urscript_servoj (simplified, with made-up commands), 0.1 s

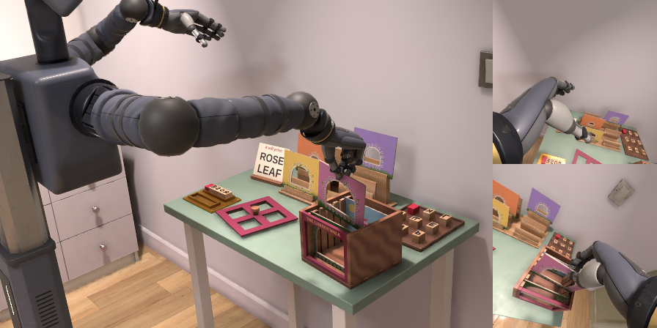R joints 51 108 -60 115 -94 35 -157, 446 -493 243, 13 8 -99, 99 -9 13, 0, tips 16 40 124, 24 53 125, 7 54 125, -10 43 56, -22 42 51. L joints 97 35 -63 127 51 -93 128, 505 29 480, 44 -65 -62, -87 -49 -10, 96, tips 15 12 123, 21 -106 124, 4 -106 125, -13 -107 122, -28 -104 102. Torso joints 720. Base. Camera -427 -1328 765, 55 74 -38, 78 -62 -8
right: servoj([0.8900, 1.8769, -1.0460, 2.0056, -1.6465, 0.6099, -2.7369])
right: rq_move(255)
right: set_thumb([0.016, 0.040, 0.124])
right: set_index([0.024, 0.053, 0.125])
right: set_middle([0.007, 0.054, 0.125])
right: set_ring([-0.010, 0.043, 0.056])
right: set_little([-0.022, 0.042, 0.051])
left: servoj([1.6911, 0.6146, -1.0979, 2.2177, 0.8894, -1.6256, 2.2342])
left: rq_move(0)
left: set_thumb([0.015, 0.012, 0.123])
left: set_index([0.021, -0.106, 0.124])
left: set_middle([0.004, -0.106, 0.125])
left: set_ring([-0.013, -0.107, 0.122])
left: set_little([-0.028, -0.104, 0.102])
set_torso([0.720])
set_base([0.000, 0.000, 0.0000])

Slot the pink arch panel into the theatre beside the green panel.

right: servoj([0.8524, 1.8479, -1.0746, 2.0449, -1.8451, 0.5863, -2.5884])
right: set_thumb([0.018, 0.055, 0.119])
right: set_index([0.022, 0.046, 0.122])
right: set_middle([0.006, 0.048, 0.122])
right: set_little([-0.021, 0.041, 0.051])
left: servoj([1.6907, 0.6142, -1.0984, 2.2162, 0.8889, -1.6249, 2.2336])
set_base([0.000, 0.000, 0.0002])
